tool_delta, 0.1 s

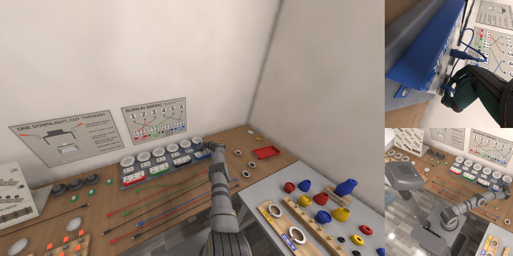R 85 706 789, 2 54 84, -99 -10 9, 1, tips 13 30 89, 15 50 91, 5 38 53. Base. Camera 756, 0 57 82, 100 0 0

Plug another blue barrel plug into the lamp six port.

R496499489500500500503t500499500i500501500m500500500 B500500500
